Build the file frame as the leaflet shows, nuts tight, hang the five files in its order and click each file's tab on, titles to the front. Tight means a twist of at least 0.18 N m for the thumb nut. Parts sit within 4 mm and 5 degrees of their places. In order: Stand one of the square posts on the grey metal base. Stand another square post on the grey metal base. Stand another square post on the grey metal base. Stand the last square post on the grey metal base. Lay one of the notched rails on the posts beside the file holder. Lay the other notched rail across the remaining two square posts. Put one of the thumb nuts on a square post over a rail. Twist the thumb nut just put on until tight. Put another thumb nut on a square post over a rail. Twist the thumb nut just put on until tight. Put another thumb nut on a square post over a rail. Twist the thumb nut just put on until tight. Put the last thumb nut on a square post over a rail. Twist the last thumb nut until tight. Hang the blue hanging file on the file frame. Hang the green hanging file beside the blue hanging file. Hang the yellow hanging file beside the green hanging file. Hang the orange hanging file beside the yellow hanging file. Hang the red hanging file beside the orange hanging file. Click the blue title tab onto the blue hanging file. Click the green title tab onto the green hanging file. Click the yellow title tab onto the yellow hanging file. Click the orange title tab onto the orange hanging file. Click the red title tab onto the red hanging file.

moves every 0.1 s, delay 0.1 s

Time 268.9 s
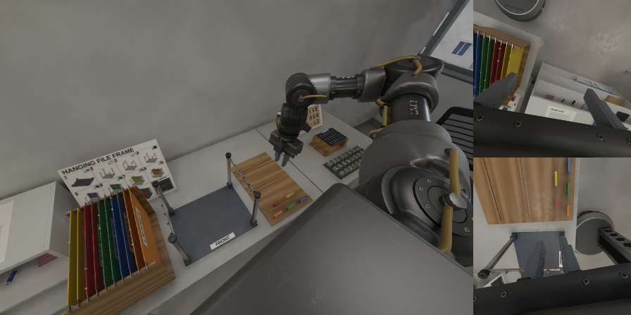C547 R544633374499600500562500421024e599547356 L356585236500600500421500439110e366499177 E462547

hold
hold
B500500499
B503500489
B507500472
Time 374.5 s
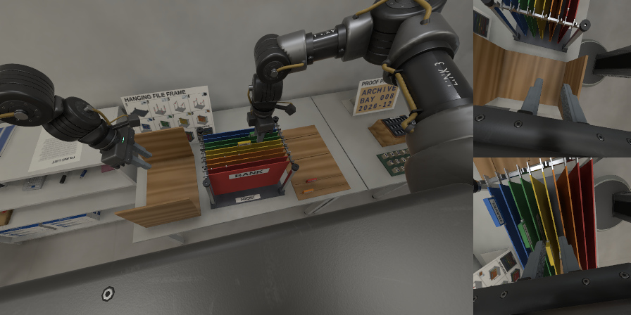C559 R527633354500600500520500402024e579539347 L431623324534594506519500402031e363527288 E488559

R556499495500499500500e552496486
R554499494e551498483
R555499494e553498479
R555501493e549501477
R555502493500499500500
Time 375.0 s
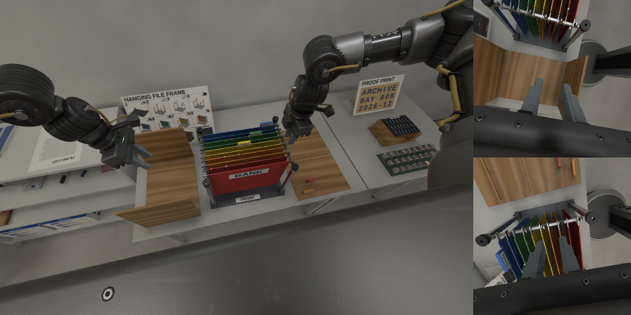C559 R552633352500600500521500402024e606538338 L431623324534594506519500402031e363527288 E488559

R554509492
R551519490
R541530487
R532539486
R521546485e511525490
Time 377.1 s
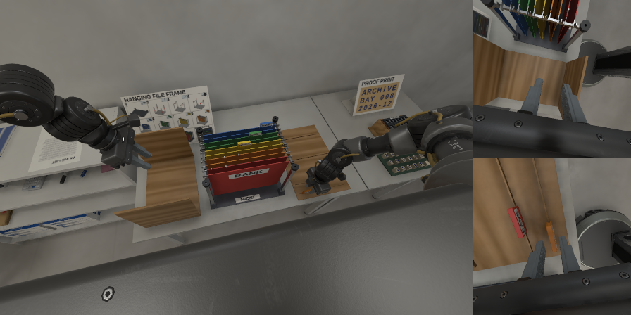C559 R585704332500600500522500402024e619583320 L431623324534594506519500402031e363527288 E488559

R500508500
R501515500
R501515500
R501510500
R500505500
R500503500
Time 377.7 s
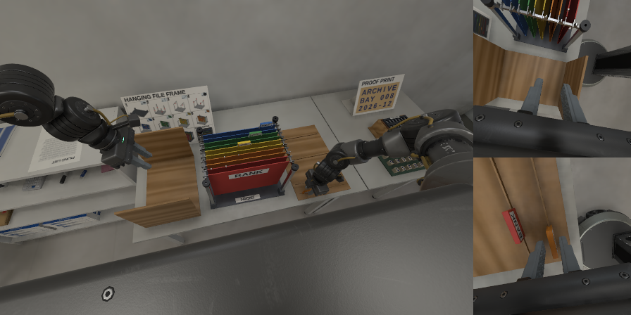C559 R586710331500600500522500402024e617587320 L431623324534594506519500402031e363527288 E488559

hold
hold
hold
R500500499500500500476
hold
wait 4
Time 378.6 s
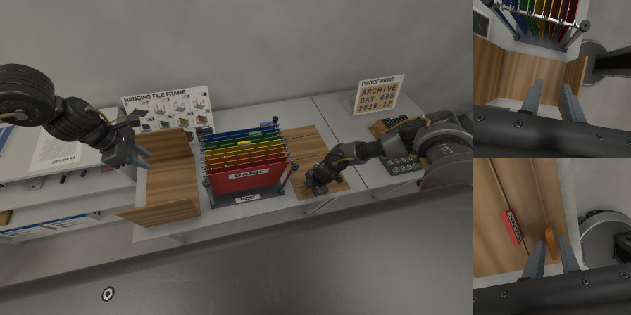C559 R586710331500600500522500402024e617587320 L431623324534594506519500402031e363527288 E488559

hold
hold
hold
hold
R500491500
R500480500e508484502
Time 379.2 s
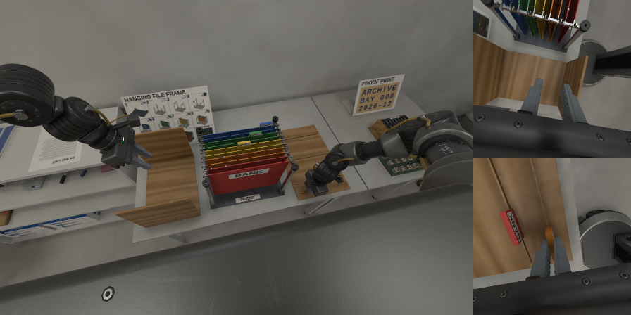C559 R586709331500600500522500402008e617586320 L431623324534594506519500402031e363527288 E488559

R500467500e513476502
R500458500e516471500
R498450502e517468499
R496446505e515467499
R493444509e512466501
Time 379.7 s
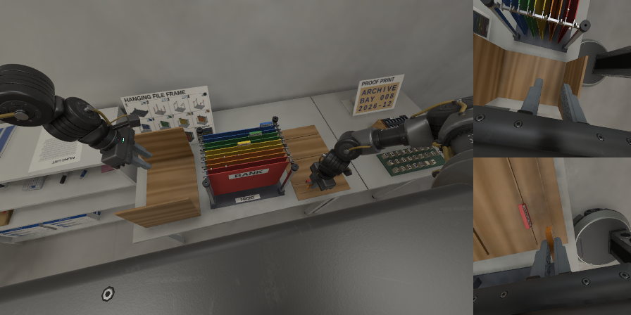C559 R585688332500600500522500402008e625572320 L431623324534594506519500402031e363527288 E488559

R491443512500501500500
R490443514
R490444513
R490443513499501499500
R489445512e497470507
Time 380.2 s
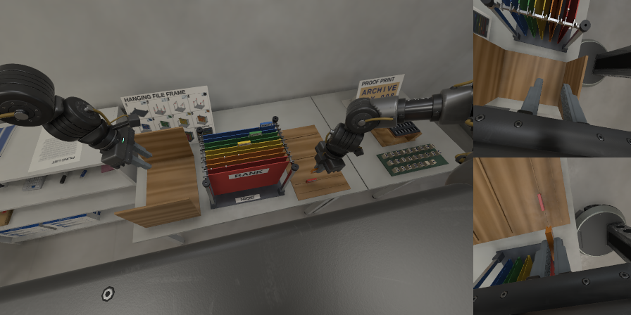C559 R580659339500600501520501402008e629556320 L431623324534594506519500402031e363527288 E488559

R484446513499501500500e492470510
R477448513e487471514 Le500501500
R465457510e477475521
R456468507
R447480505e454483533
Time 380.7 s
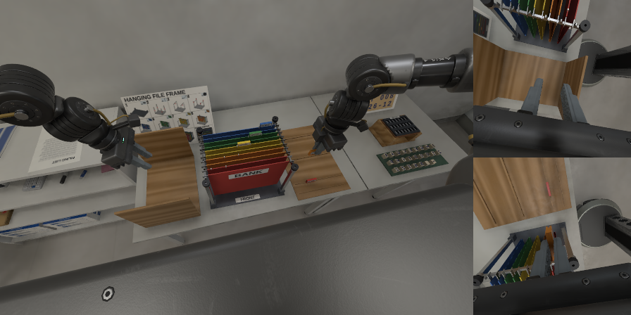C559 R566636344500600500520500402008e620543329 L430623324534594506519500402031e363527288 E488559

R443491503e446483534
R441498500500501500500
R441500499
R442502498
R442501499
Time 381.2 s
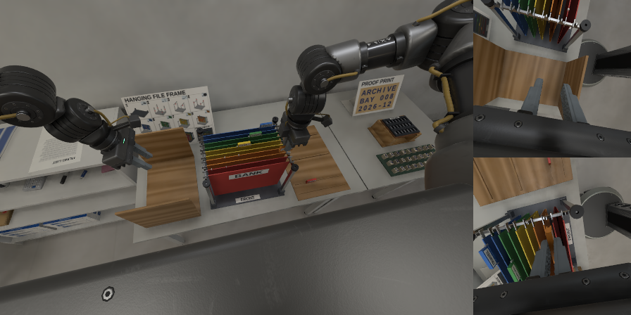C559 R535635344500600500519500402008e593540344 L431624324534594506519500402031e363528288 E488559

R442501499e442500515
R442501500
R441501500
R443501499
R445501499
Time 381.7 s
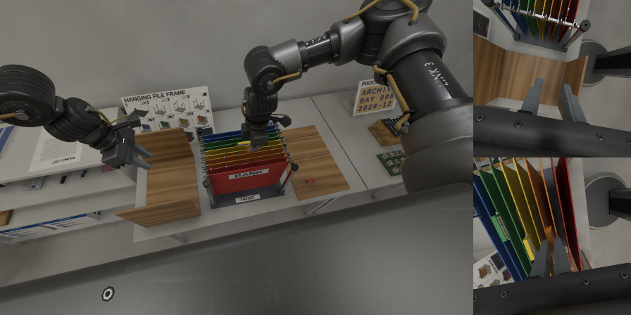C559 R505635344500600500519500402008e563541349 L431623324534594506519500402031e363527288 E488559

R452503499
R468510499e466506497
R486515500
R498514500
R501508500
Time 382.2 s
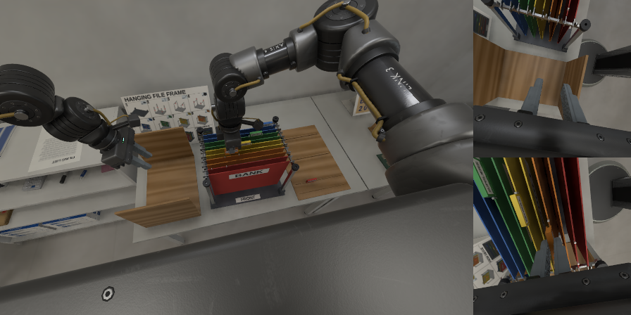C559 R494640344500600500519500402008e549545348 L431623324534594506519500402031e363527288 E488559

hold
hold
R500500500
hold
hold
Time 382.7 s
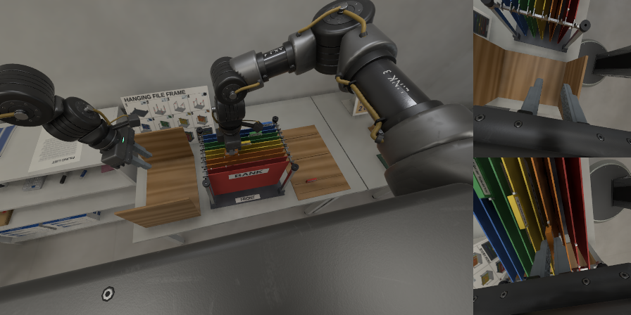C559 R494640344500600500519500402008e549545349 L431623324534594506519500402031e363527288 E488559

hold
R501501500
R500502500
R500504500
R500505500
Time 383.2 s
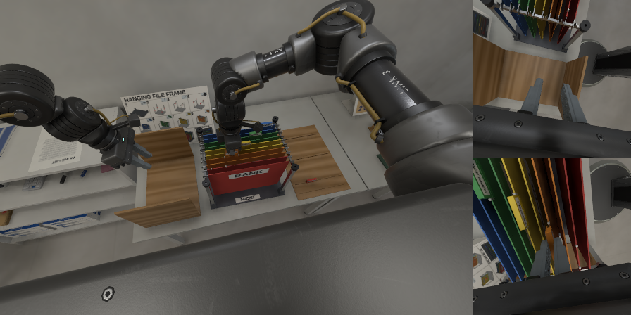C559 R494641344500600500519500402008e549546348 L431623324534594506519500402031e363527288 E488559

R500506499
R500505499
R500505500
R500505500
R500505500
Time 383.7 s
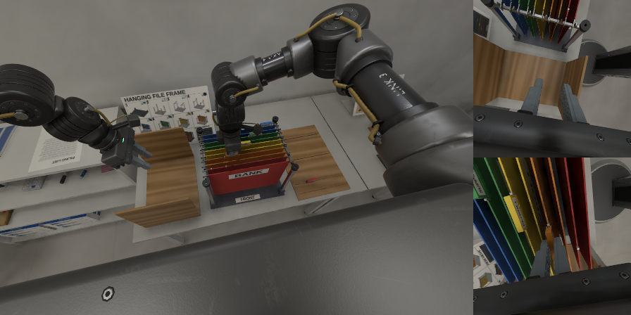C559 R494644344500600500519500402008e548548348 L431623324534594506519500402031e363527288 E488559

R500505500
R500505500
R500505500
R500500500
hold
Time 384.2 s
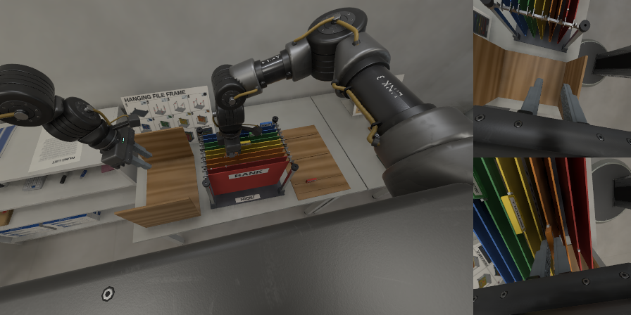C559 R494645344500600500519500402008e548549349 L431623324534594507519500402031e363527288 E488559

hold
hold
hold
hold
R501500500500500500514
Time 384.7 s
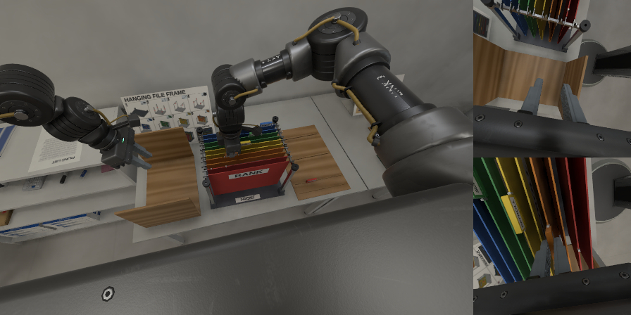C559 R494645344500600500519500402008e548549348 L431623324534594506519500402031e363527288 E488559

R501500500500500500512
hold
hold
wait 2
R501487500
R504474500500499500504
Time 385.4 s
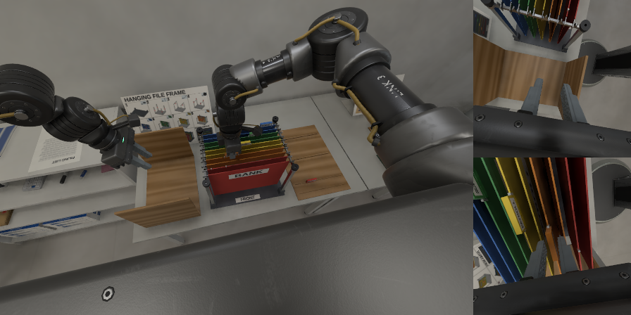C559 R494645344500600500519500402020e549548348 L431623324534594506519500402031e363527288 E488559

R519470502
R536476503e533473501
R550486504e544474500
R555493504e549481498
R557499504
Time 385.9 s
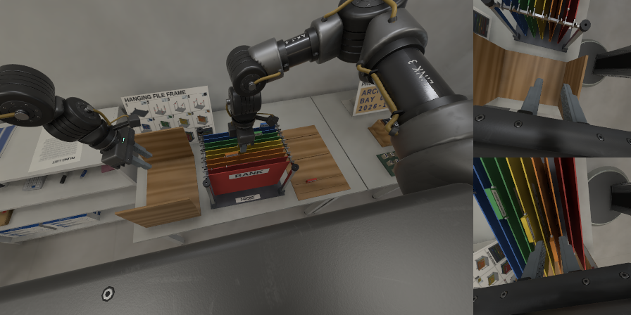C559 R509634345500600500519500402024e566537349 L431623324534594507519500402031e363528288 E488559

R556500505
R555500505500499499500
R556499505
R556499504
R556499504
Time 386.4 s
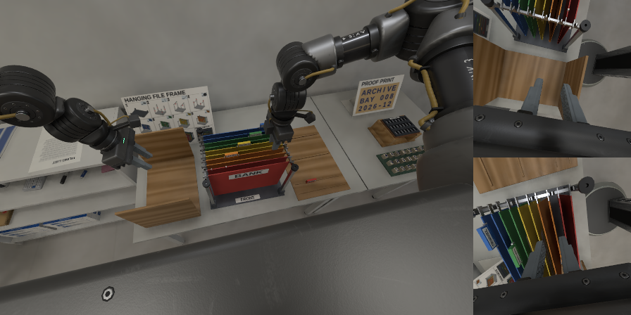C559 R540634348500600500520500402024e594537343 L431623324534594506519500402031e363528288 E488559

R556500505500499500500
R555502505
R553509504
R551517502
R545528501
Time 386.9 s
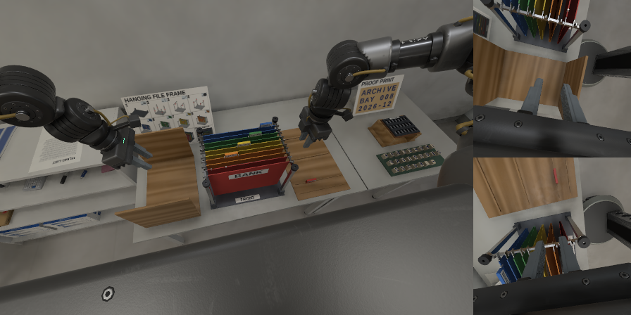C559 R565636350500600500521500402024e618540330 L431623324534594506519500402031e363528288 E488559

R538538499
R529547497500499500500
R521550497
R517552496
R515553496
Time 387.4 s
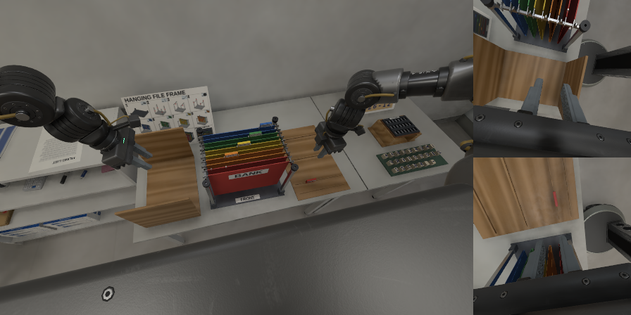C559 R582660349500600500522500402024e624553325 L431623324534594506519500402031e363528288 E488559

R515553495
R515553495
R515553495e496535496
R514552496
R511548497
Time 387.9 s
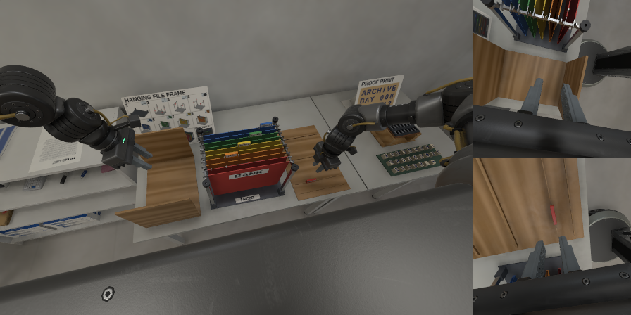C559 R589684347500600499522500402024e622570323 L431623324534594506519500402031e363527288 E488559

R508543498
R504537498
R501529499
R500517500
R500506500
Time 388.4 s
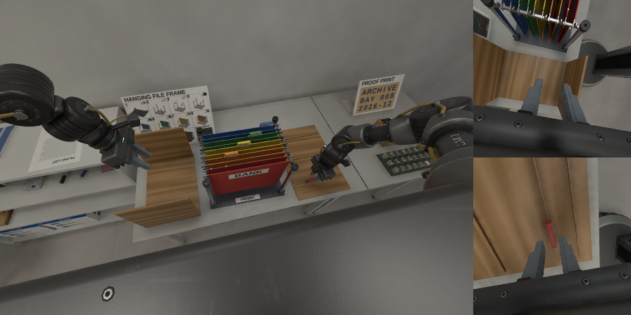C559 R593704346500600500522500402024e617581323 L431623324534594506519500402031e363527288 E488559

hold
hold
hold
R500508501
R501515501
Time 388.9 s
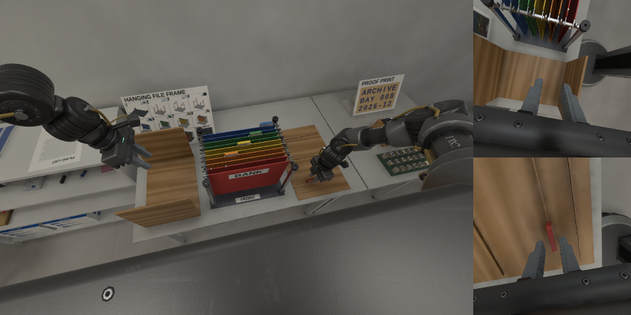C559 R593705346500600500522500402024e617582323 L431623324534594506519500402031e363527288 E488559

R501515500
R501510500500501499500
R500506499
R499503499500500500500
hold
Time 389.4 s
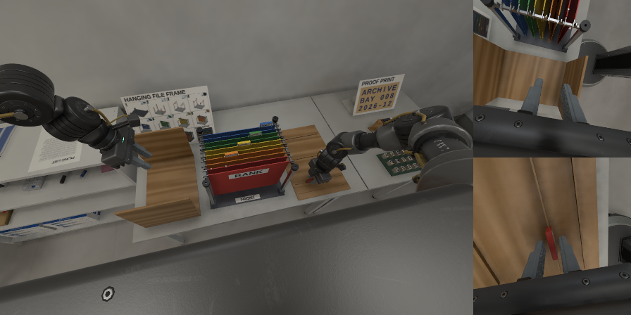C559 R593710346500600500522500402024e614586323 L431623324534594506519500402031e363527288 E488559

hold
hold
R501500500500500500476
hold
hold
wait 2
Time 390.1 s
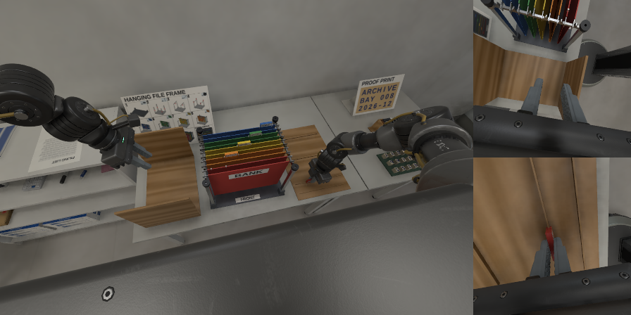C559 R593710346500600500522500402008e614586323 L431623324534594506519500402031e363527288 E488559

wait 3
R499491500
R499480500
R500467500e515474501
R500458499e518468500
R497449499e519464499
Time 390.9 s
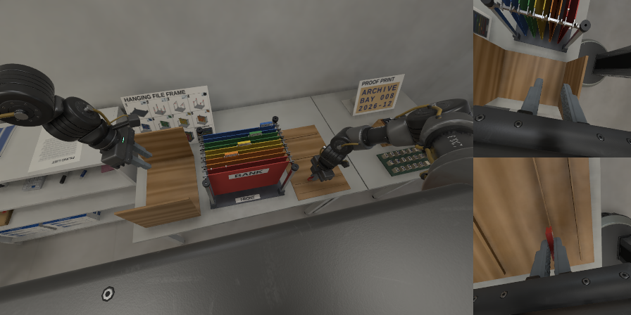C559 R593698346500600500522500402008e619577323 L431623324534594506519500402031e363527288 E488559

R493444500
R488443500499501500500
R484444500
R482444500
R483444500500501500500
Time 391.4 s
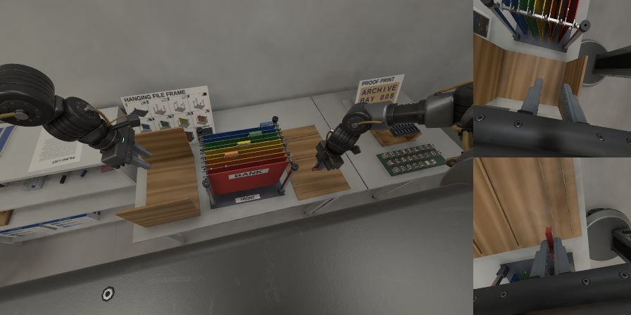C559 R587670346500600500521500402008e627561321 L431623324534594506519500402031e363527288 E488559

R483444500e502471502
R482444500e498469505
R477446499499501500500
R471451498
R461459496
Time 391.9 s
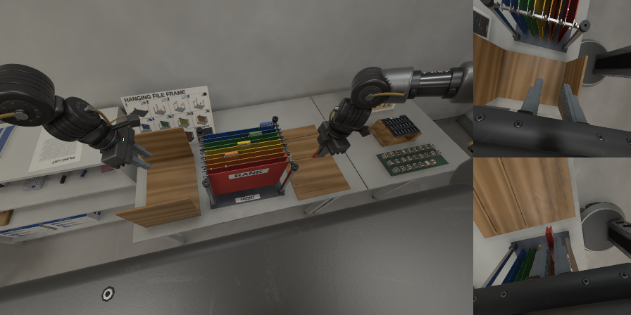C559 R576643345499600501519501402008e626547323 L431623324534594506519500402031e363527288 E488559

R453468495
R445480493e457485532
R443491492e446482534
R442498491e441486532
R441500491e442494528
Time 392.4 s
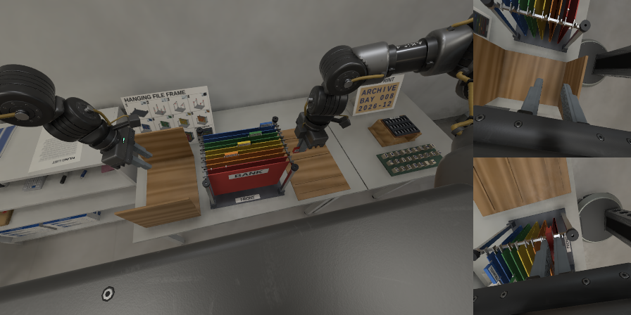C559 R550634342500600500519500402008e604539339 L431623324534594506519500402031e363527288 E488559

R442501490
R442501490500500500500
R443501490
R442501491
R441501491
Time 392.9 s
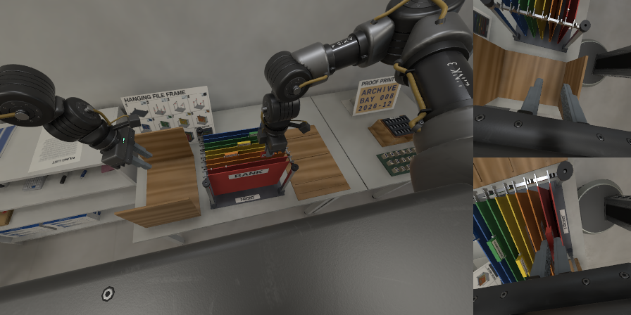C559 R520634337501600500519500402008e574540348 L431623324534594506519500402031e363527288 E488559

R442501491e441501503
R442501490e440499499
R443501490
R445501491
R451503492e450496490
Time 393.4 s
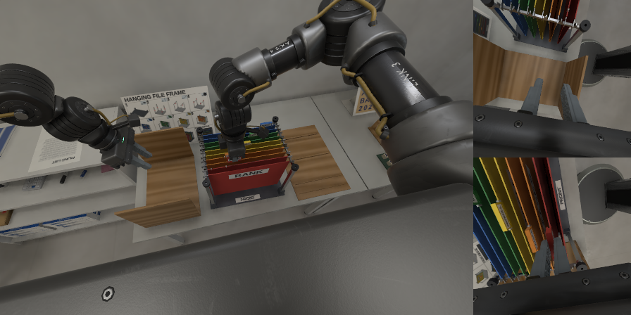C559 R491635333501600500519500402008e544541348 L431623324534594506519500402031e363527288 E488559

R467509495e464497491
R485515498e483504496
R497515499
R501508500
hold
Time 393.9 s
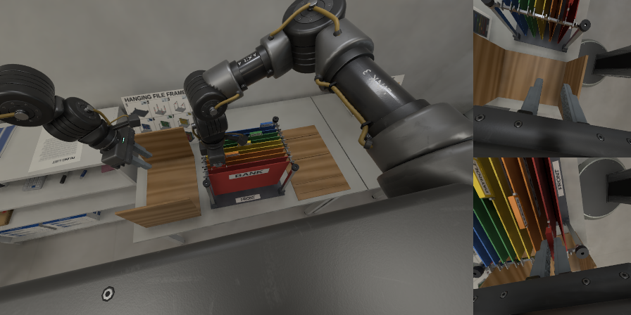C559 R482641331500600500519500402008e534543345 L431623324534594506519500402031e363527288 E488559

hold
hold
hold
hold
hold
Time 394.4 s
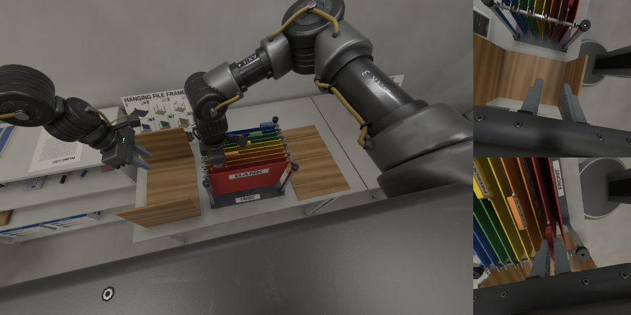C559 R482641331500600500519500402008e534543345 L431623324534594506519500402031e363527288 E488559

R501501500
R501503500
R500505500
R500505500
R500505500
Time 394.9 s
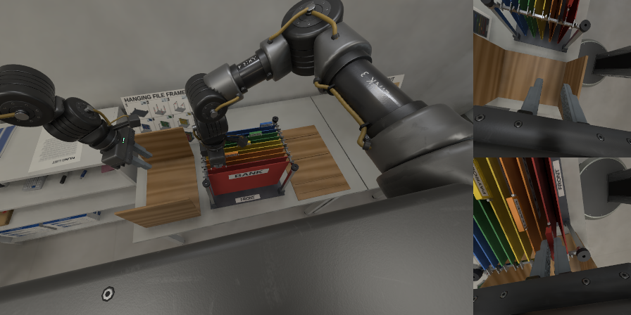C559 R482642331500600500519500402008e534544345 L431623324534594506519500402031e363527288 E488559

R500505500
R500505500
R501505500
R501505500
R500505500
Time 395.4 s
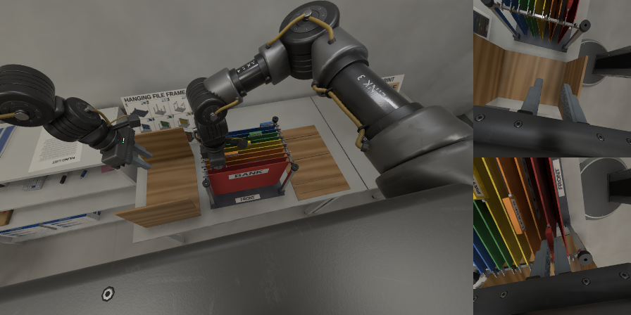C559 R483645331500600500519500402008e534546345 L431623324534594506519500402031e363527288 E488559

R500505500
R500505500
R500500500
hold
hold
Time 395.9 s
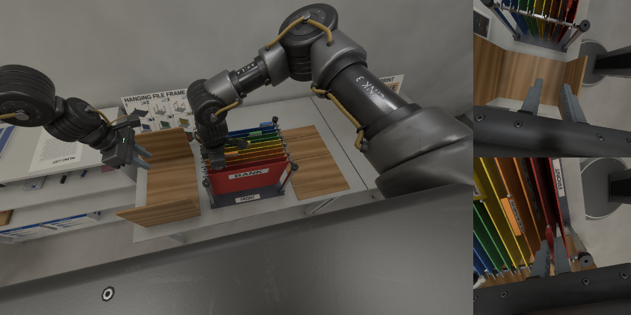C559 R482645331500600500519500402008e534547345 L431623324534594506519500402031e363527288 E488559

hold
hold
hold
R500500500500500500514
R500500500500500500512
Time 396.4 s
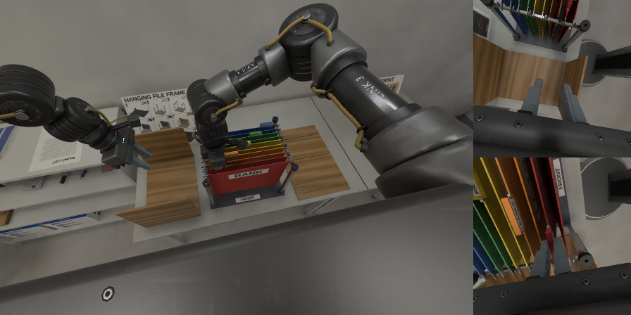C559 R482645331500600500519500402008e534547345 L431623324534594506519500402031e363527288 E488559

hold
hold
hold
hold
R501486500
R502472500500500500520
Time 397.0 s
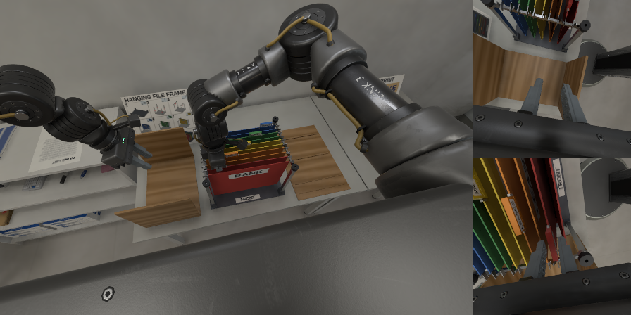C559 R482644331500600500519500402020e534546345 L431623324534594506519500402031e363527288 E488559

R509459502
R519458502
R536468506
R549484508e547484506
R556494510e553491505
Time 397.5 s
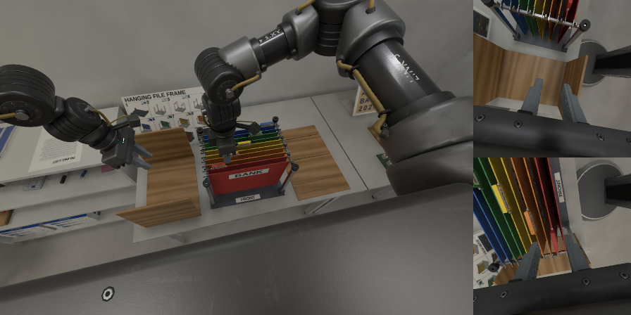C559 R495627334500600501519501402040e549533348 L431623324534594507519500402031e363527288 E488559

R556497510e557493503
R556498509e558496500
R556498509e558497496
R555497509e556496492
R556497509
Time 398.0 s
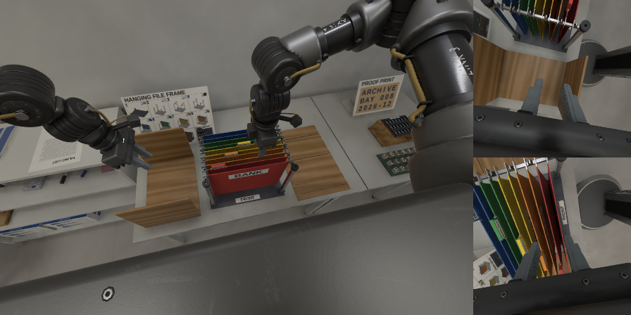C559 R526626339500600500519500402040e578530346 L431623324534594506519500402031e363527288 E488559

R557497509
R556498509
R556498509
R555498509e552500475
R555498509e549500472
